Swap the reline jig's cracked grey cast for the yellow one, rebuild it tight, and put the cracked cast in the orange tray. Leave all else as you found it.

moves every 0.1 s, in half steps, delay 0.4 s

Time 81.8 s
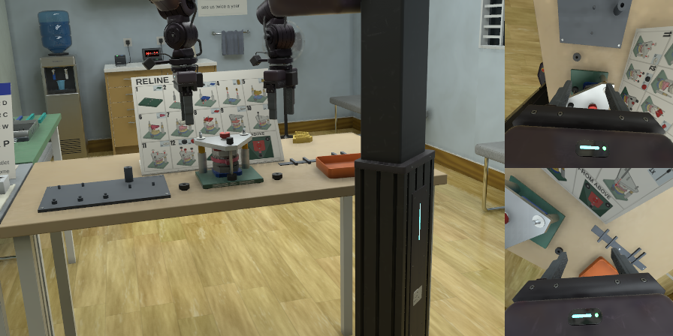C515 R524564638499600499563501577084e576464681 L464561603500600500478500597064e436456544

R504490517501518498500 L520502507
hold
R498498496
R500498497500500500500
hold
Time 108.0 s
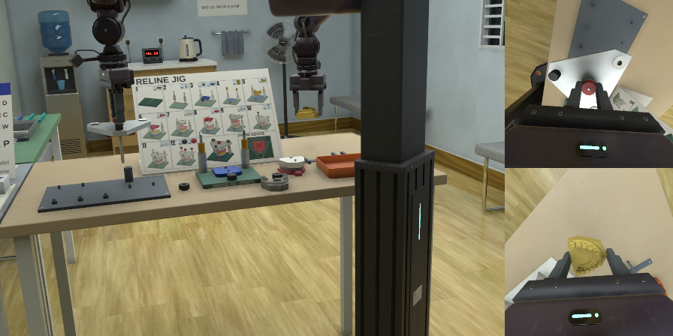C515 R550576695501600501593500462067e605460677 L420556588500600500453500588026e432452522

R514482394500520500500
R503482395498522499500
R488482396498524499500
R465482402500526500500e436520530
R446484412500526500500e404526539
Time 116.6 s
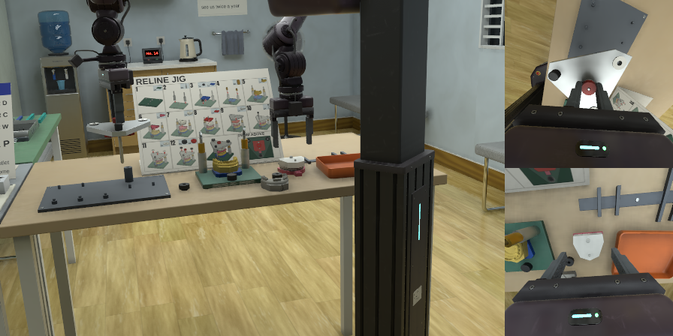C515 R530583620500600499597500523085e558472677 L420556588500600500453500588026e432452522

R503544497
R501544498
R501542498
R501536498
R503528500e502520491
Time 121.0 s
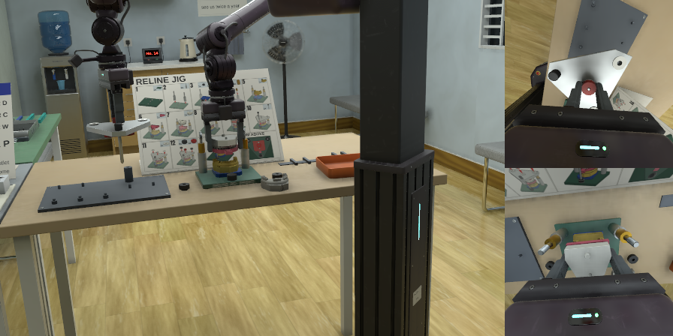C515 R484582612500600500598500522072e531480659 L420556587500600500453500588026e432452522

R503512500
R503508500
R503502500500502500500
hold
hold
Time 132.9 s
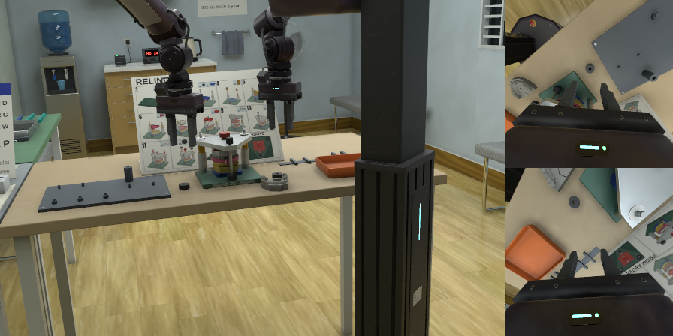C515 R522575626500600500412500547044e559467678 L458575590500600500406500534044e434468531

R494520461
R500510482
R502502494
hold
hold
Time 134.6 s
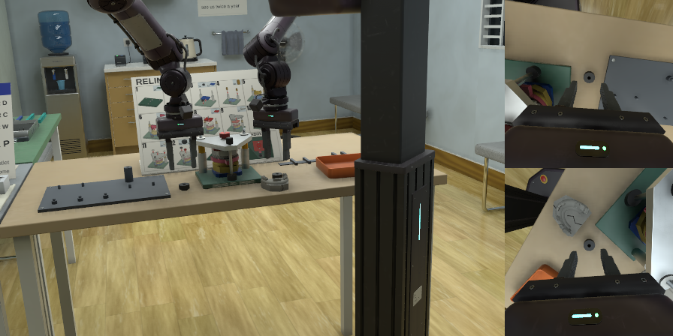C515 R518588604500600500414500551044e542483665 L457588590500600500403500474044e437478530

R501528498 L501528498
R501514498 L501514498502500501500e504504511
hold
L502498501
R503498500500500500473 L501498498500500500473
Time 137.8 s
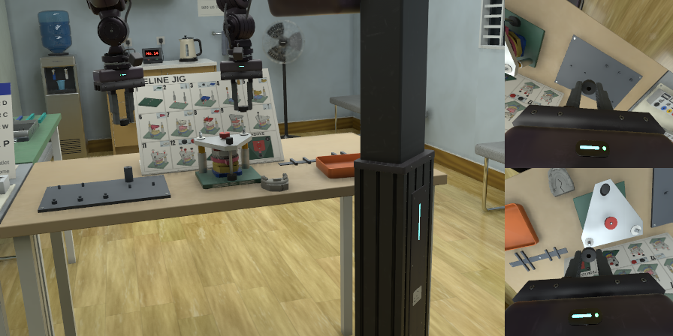C515 R497558624500600500400500496027e542456673 L424556584500600500420500440026e433461514

L504500501
hold
hold
L503498500
hold
hold
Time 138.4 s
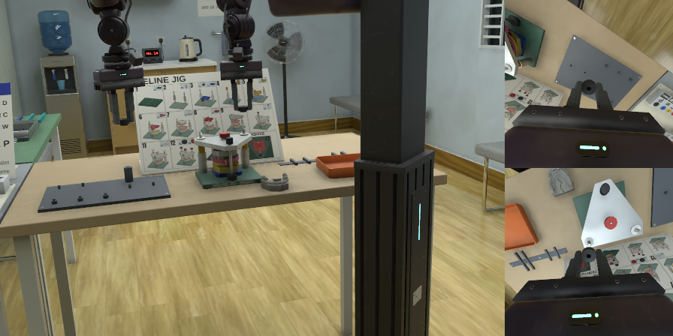C515 R497558624500600500400500497027e542456673 L424556584500600500420500440026e433461515

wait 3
R502516501
R502534501
R502540501
R500538503
R502530501
R503520500 L503498500
R503516500
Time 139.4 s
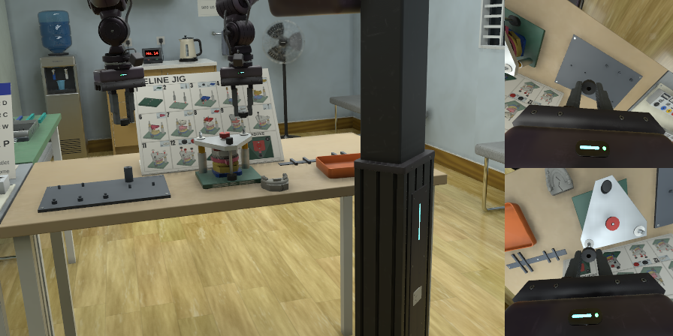C515 R497563624500600500400500497027e541458672 L425556584500600500420500440026e433461515

R503514500
R503516500
R503514500
R503508500
hold
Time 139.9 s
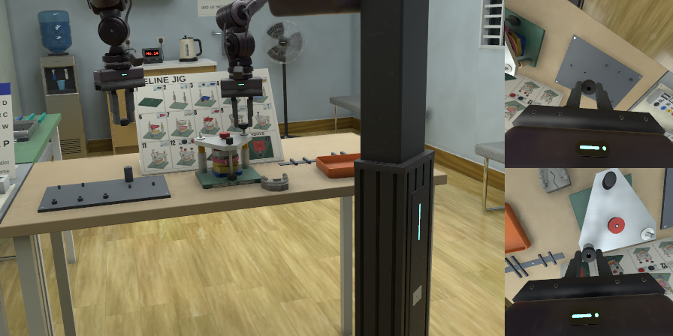C515 R497570624500600500400500497027e540463671 L425556584500600500420500440026e433461515

hold
R502502501500548500500
R502502501500598500500
R502502501500616500500
R502502501500618500500
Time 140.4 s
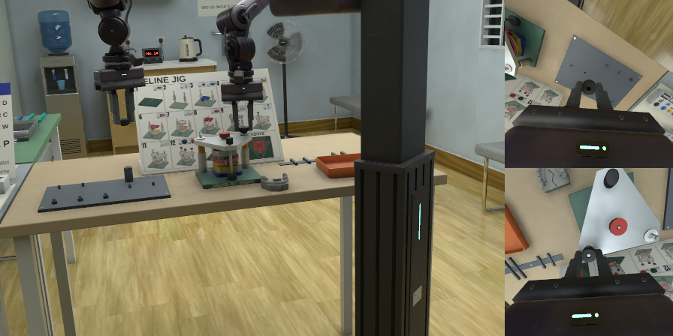C515 R497572624500600500400500497027e540464671 L425556584500600500420500440026e433461515

R502502501500618500500
R500502503500618500500
R500502503500618500500
R500502503500620500500e511524496
R499502504500618500500
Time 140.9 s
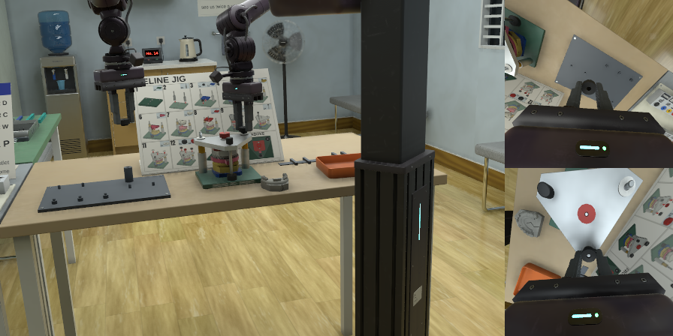C515 R497572624500600500437500578027e544471671 L425556584500600500420500440026e433461515

R499502504502618501500e501508498
R499502504502620501500e500502500
R500502506502618501500e497496500
R500502506502618501500
R500502506502618501500e501504498
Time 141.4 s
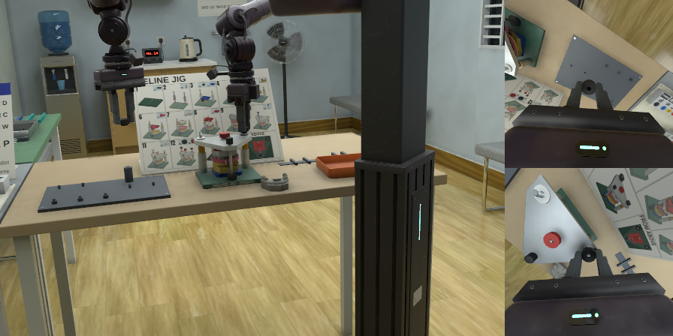C515 R497572624500600500542500591027e548478671 L425556584500600500420500440026e433461515

R502502507502618501500e498500499
R502502507500620500500e497496500
R502502507500620500500e498500499
R502502507503618500500e500502500
R503502505500618500500e498502499
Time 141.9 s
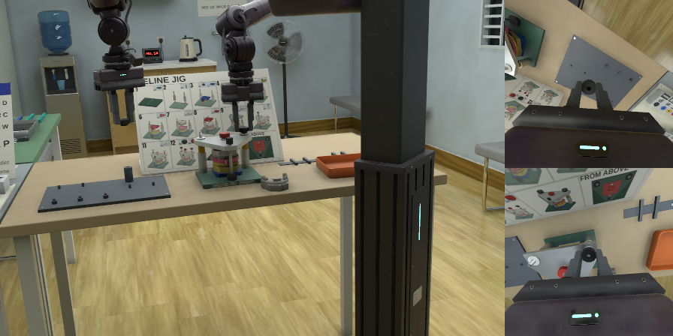C515 R497572624500600500600500502027e548478671 L424556584500600501420500440026e433461515

R503502505500618500500e500500500
R503502505501618498500e498500499
R505502504501610498510
R505502504500568500507
R505502504500524500500
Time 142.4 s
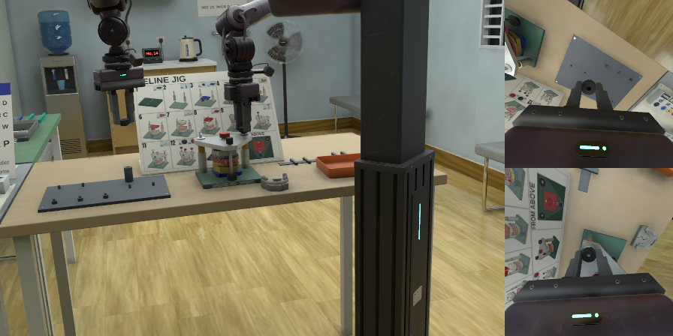C515 R496572624500600499544500410027e548478671 L424556584500600500420500440026e433461515

hold
R503498500500492500500
R504498498500450500500e490484502
R503500500500406500500
R500498500500388500500
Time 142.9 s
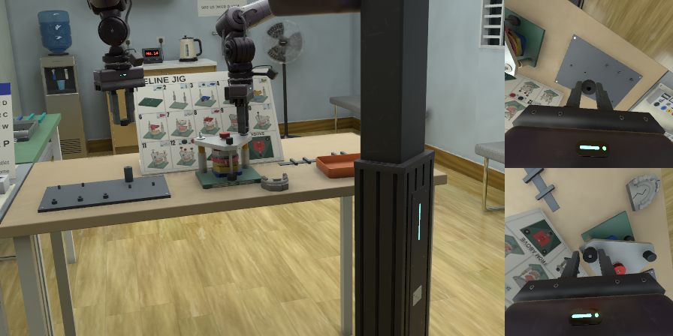C515 R496573625500600500482500402034e549480671 L425556584500600500420500440026e433461515

R503498500500384500500e480470502
R504498498500384500500
R501498498500384500500
R503498500500384500500
R503498500500384500500e481470497
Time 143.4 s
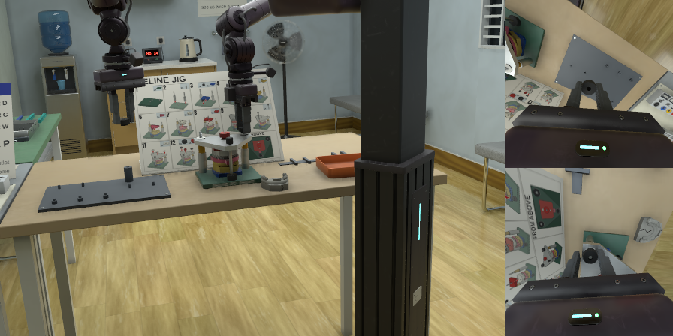C515 R496573625500600500550500414034e547476671 L425556584500600500420500440026e433461515

R503500500499384502500
R503500500499384502500e481464497
R503498500500384500500
R501498498500384500500
R501498498500384500500
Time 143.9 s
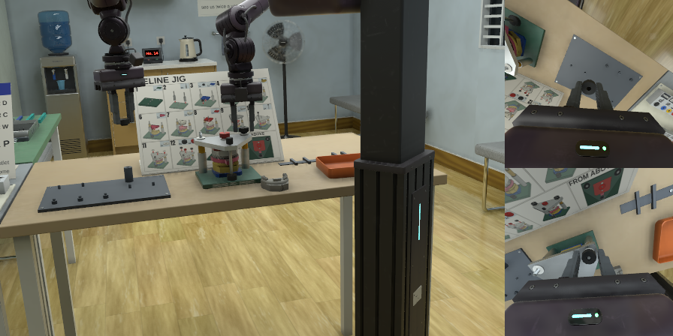C515 R497573624500600500600500508034e542468671 L424556584500600500420500440026e433461515

R503498500500384500500
R503498500499384502500e488482492
R503500500499384502500e500498500
R503500503500384500500e500502500
R503498503500384500500e502502501
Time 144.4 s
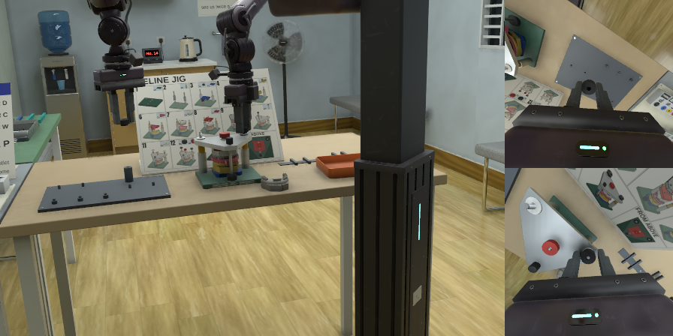C515 R496573624500600500536500593034e536459669 L424556584500600500420500440026e433461515

R503498500500384500500e503504503
R503500500500384500500
R503500500500384500500e495500496
R501498498499390502483
R503498500499432502500
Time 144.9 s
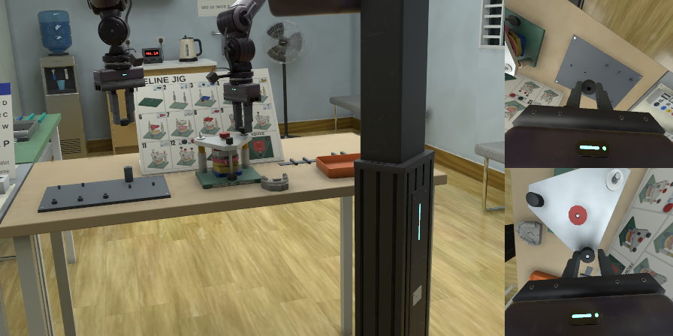C515 R497573625500600500432500573034e535457669 L425556584500600500420500440026e433461515

hold
hold
R503500500500500500500
hold
hold
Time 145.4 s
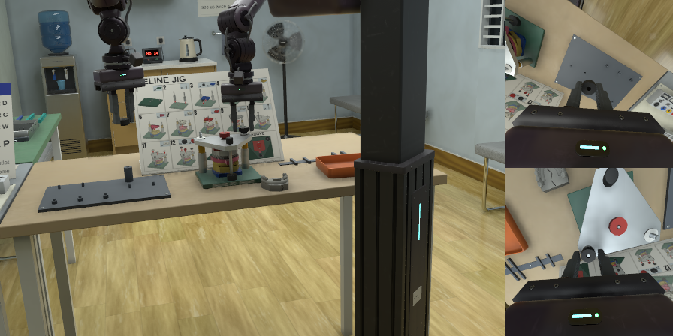C515 R497573625500600500400500496034e534455668 L424556584500600500420500440026e433461515

hold
R503500500500550500500
R503500500500600500500
R501500498500616500500
R500500500500616500500
R500500500500618500500
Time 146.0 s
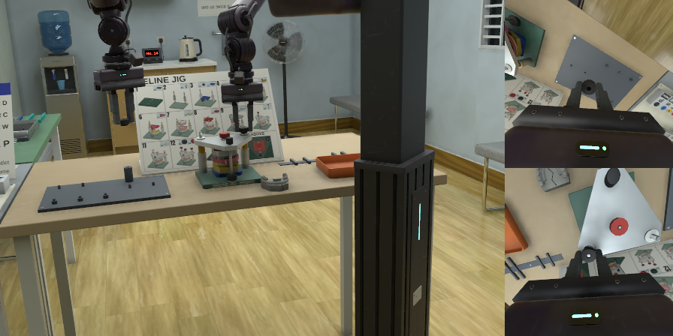C515 R497573625500600500400500501026e534455668 L424556584500600500420500440026e433461515

R499500502500618500500
R499500502502618501500
R497500503502618501500
R497500503500616503500e517526501
R499500504502618501500
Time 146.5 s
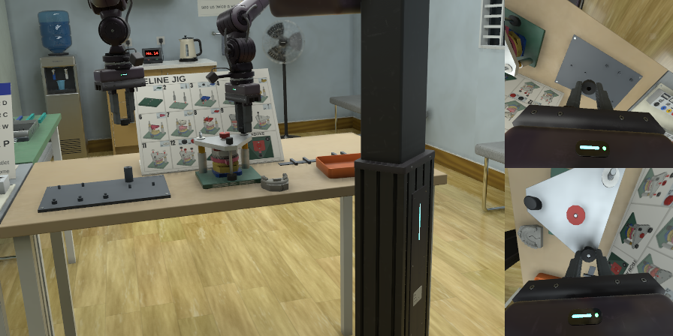C515 R497573624501600500456500590026e540465671 L425556584500600500420500440026e433461515

R499500504502618501500
R499500504502618501500
R500500506502618501500
R500500506502618501500e510518498
R500500506502616501500e500500500
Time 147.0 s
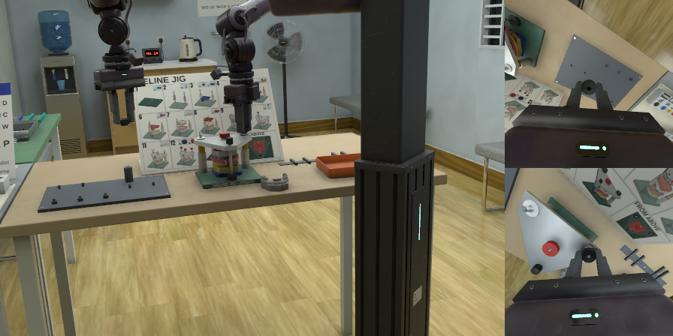C515 R497573624500600500562500579025e545473671 L425556584500600501420500440026e433461515

R502500507502616501500
R502500507501618498500e497498500
R502500507501618498500e493496499
R503500505501616498500e494494500
R503500505500618500500
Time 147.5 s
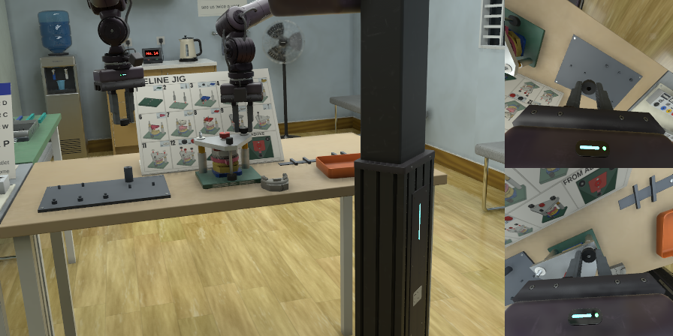C515 R497573624500600499598500479025e548478671 L424556584500600501420500440026e433461515

R503500505500618500500e500500500
R505500504501608498510e496498499
R505500504501568498509
R505500504500524500500
hold
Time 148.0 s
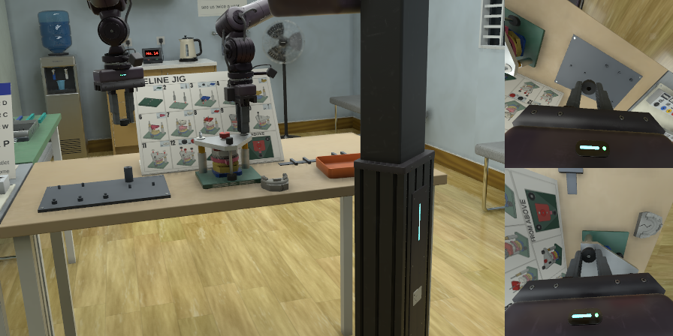C515 R496573624500600500523500403025e548479671 L424556584500600500420500440026e433461515

R503498500500490500500
R503498500500450500500
R501498498500406500500e485474503
R501498498500386500500
R503498500500384500500
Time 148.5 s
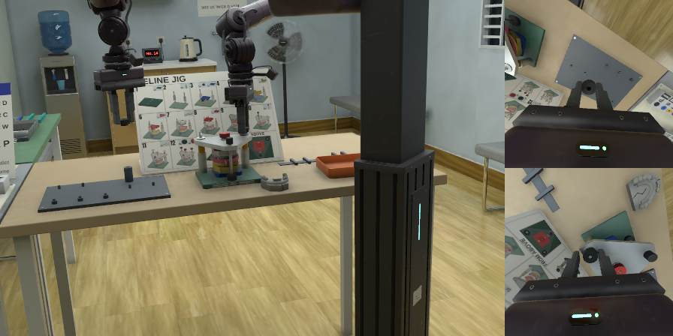C515 R497573625500600500482500402035e549480671 L425556584500600500420500440026e433461515

R504500498500384500500e482472500
R504500498500384500500
R503498500500384500500
R503498500499384502500e481468497
R502498501499384502500
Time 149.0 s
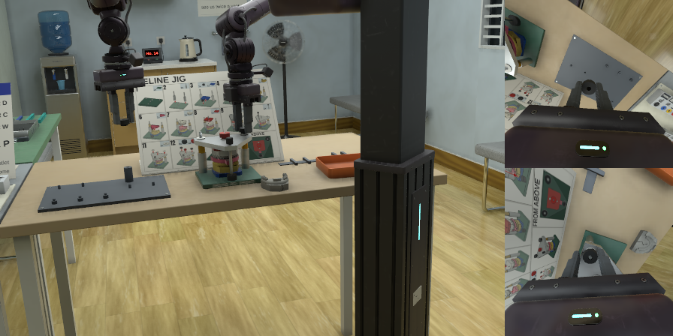C515 R497573625500600500568500427034e545474671 L424556584500600500420500440026e433461515

R503498500502384501500
R503498500502384501500e478470492
R503498500500384500500
R501498498500384500500e475466487
R503500500500384500500e485478493
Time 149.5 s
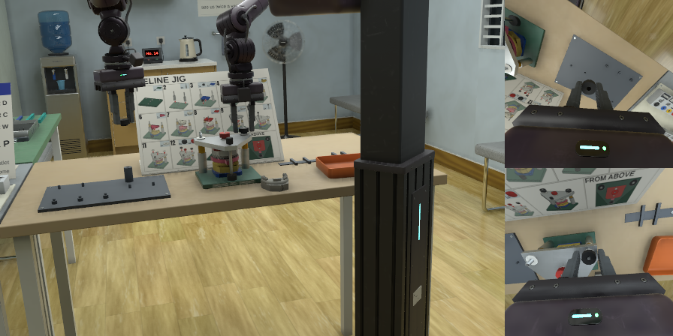C515 R496573625500600500595500530034e540465671 L425556584500600500420500440026e433461515

R503500500500384500500e493490496
R504500501500384500500e498500499
R502498501500384500500e503504503
R503498500500384500500e502502501
R503498500500384500500e500500500
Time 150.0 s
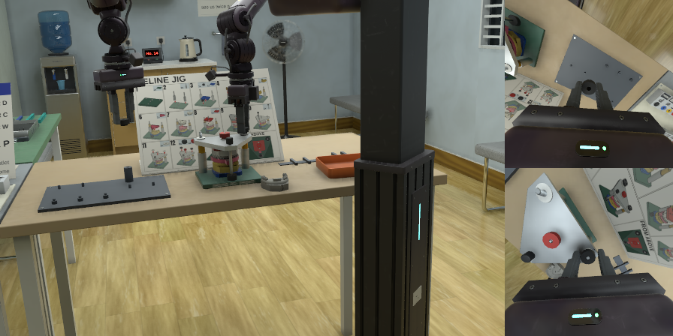C515 R497573624500600500514500599034e535457668 L424556584500600500420500440026e433461515

R503498500500384500500e500500500
R503500500500384500500e497500497
R503500500500392500483e500502500
R501498498500434500500
R502498501500478500500
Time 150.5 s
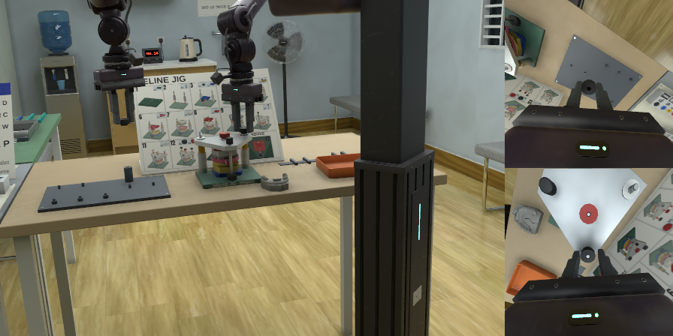C515 R497573624500600500417500556034e535457668 L424556584500600500420500440026e433461515

hold
hold
R503500500500500500500
hold
hold
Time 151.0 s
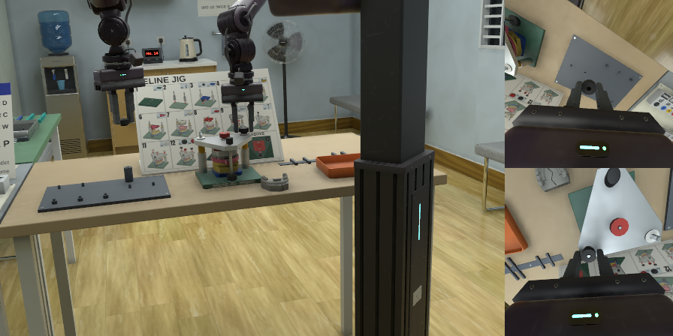C515 R497573625500600500400500496027e535457668 L424556584500600500420500440026e433461515

R503500500500550500500
R503500500500600500500
R501500498499616502500
R500500500499616502500
R500500500500616500500
R499500502500618500500
R499500502502618501500
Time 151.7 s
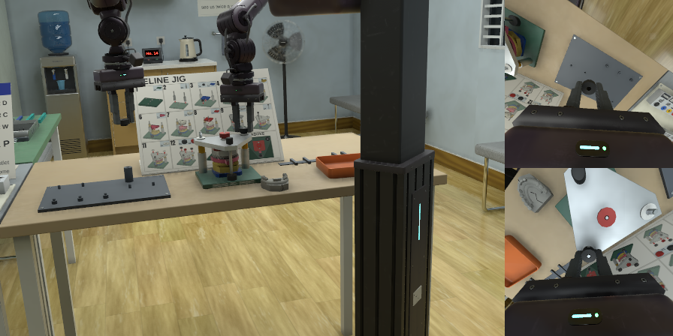C515 R497573624500600500410500543026e537460669 L425556584500600500420500440026e433461515

R497500503502618501500
R497500503500616500500
R497500503502618501500
R498500506502618501500e516524500
R500500506502616501500
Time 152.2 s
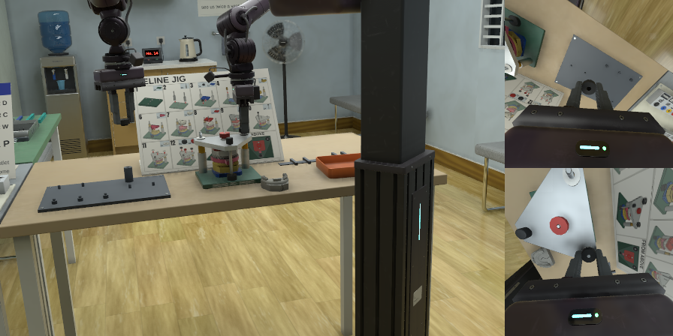C515 R497573624500600500500500600026e543470671 L425556584500600500420500440026e433461515

R500500506502616501500
R500500506502618501500e503506500
R500500506502618501490e497496500
R500500506500618500500e497496500
R502500504500618500500e500500500
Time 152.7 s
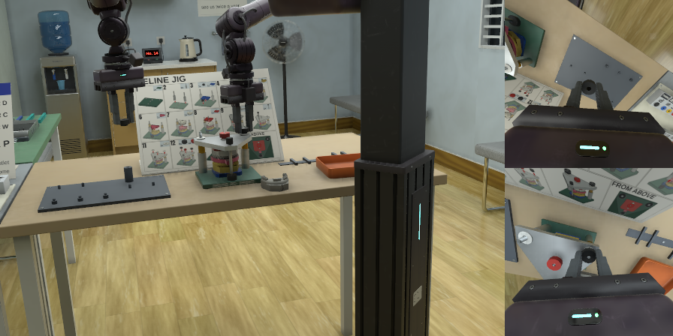C515 R497573624500600500590500544025e547478671 L424556584500600500420500440026e433461515

R503500505502616501500e498500499
R503500505501616498500e498502499
R503500505501618498500e498502499
R503500505500618500500e498500499
R503500505500608500510e498500499
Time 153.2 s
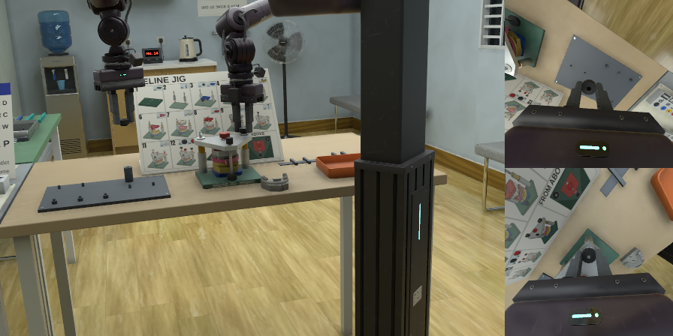C515 R496573624500600499579500438025e548479671 L424556584500600500420500440026e433461515

R505500504501568498509
hold
hold
hold
hold
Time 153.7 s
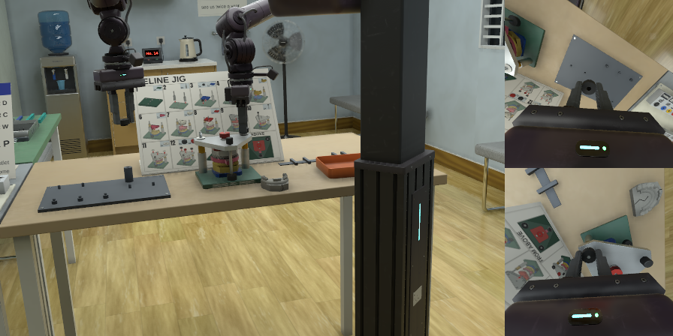C515 R496573624500600500486500401025e548479671 L424556584500600500420500440026e433461515

R501498498
hold
hold
hold
R503498500499452502500
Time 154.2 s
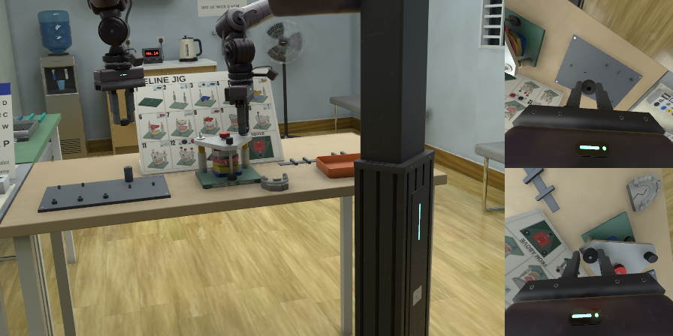C515 R497573625500600500482500402034e548480671 L425556584500600500420500440026e433461515

R503498500499402502500e486474504
R503500500502388501500
R503498500502386501500
R503498500500386500500e482470500
R503500500500386500500
R503498500500386500500
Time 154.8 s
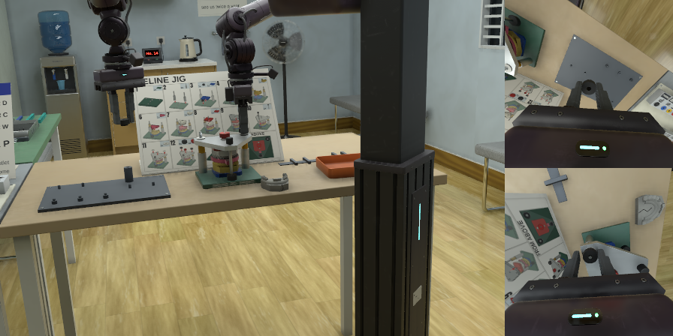C515 R497573625500600500519500402034e547477671 L425556584500600500420500440026e433461515

R504498498500386500500
R501498498500386500500e477468493
R503500500500386500500
R502498501502386501500
R503498500500386500500e477466491
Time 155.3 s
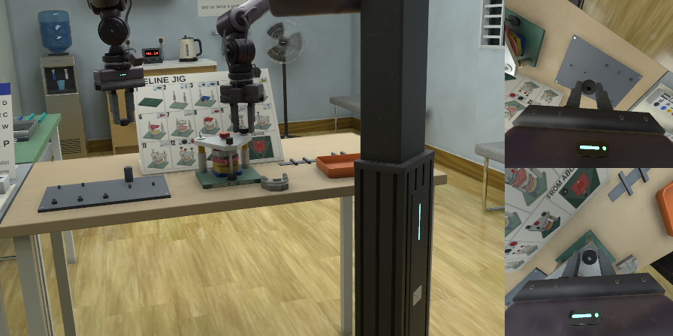C515 R497573625500600500596500472034e543470671 L424556584500600500420500440026e433461515

R503498500500386500500
R503498500500386500500e488480495
R503500500500386500500e498500499 L503498500500500500490
R503500500500386500500e498502499
R503498500500386500500e500502500
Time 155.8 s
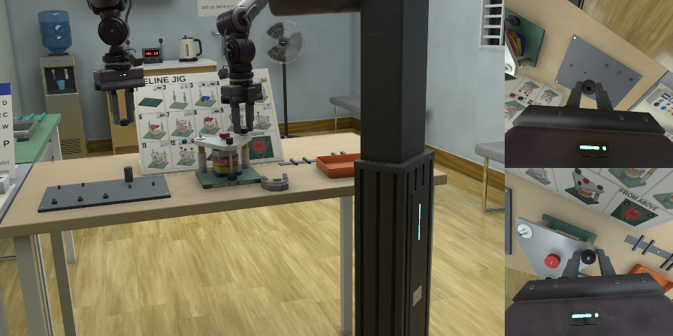C515 R497573625500600500569500573034e537461669 L424556584500600500420500440026e433461515

R503498500500386500500e502502501
R503498500500386500500e502500501
R503500500498386499500e498500499
R503500500498386499500e498500499
R503498500500386500500e502502501
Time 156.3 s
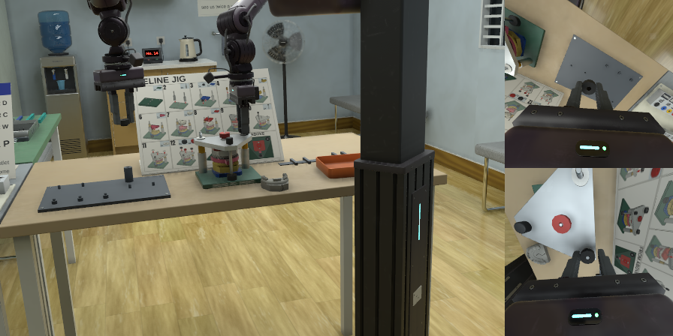C515 R497573624500600501466499594034e535458669 L425556584500600500420500440025e433462515

R503498500499386502500
R503500500500394500466
R503498500500434500500
R501498498500478500500
hold
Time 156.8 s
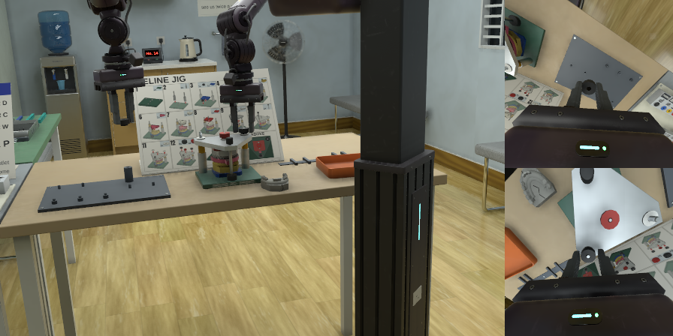C515 R497573624500600500401500513034e535458669 L424556584500600500420500440025e433461515

hold
hold
R504500501500508500500
R504500501500546500500
R503500500500586500500
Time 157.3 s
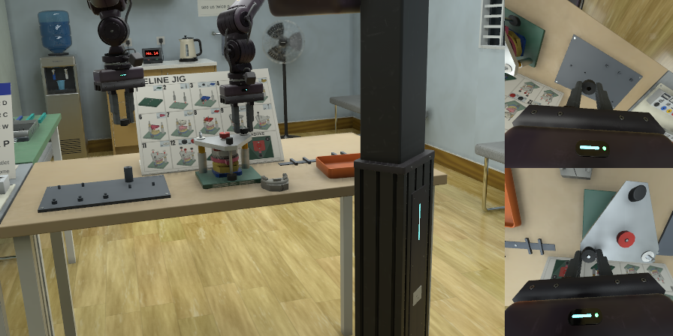C515 R496573624500600500407500462027e533455667 L424556584500600500420500440025e433461515

R502500501500604500500
R502500501500608500500
R502500501502608501500
R502500501500608500500
R502500501500608500500
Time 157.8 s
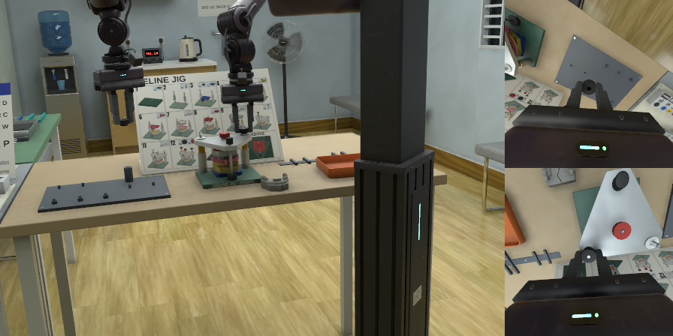C515 R497573624500600500400500496026e535458669 L424556584500600500420500440025e433461515

R500500503502608501500
R500500503500610500500e513526500
R500500503500610500500
R499500504502608501500
R499500504502608501500
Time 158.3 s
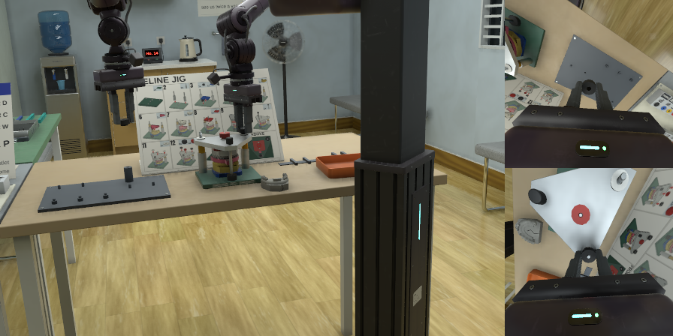C515 R497573624500600500446500584026e541467671 L425556584500600500420500440025e433461515

R499500504502608501500
R499500504502608501500e510520498
R500500506500608500500
R500500506500608500500e508516496
R500500506503610500500e498502499
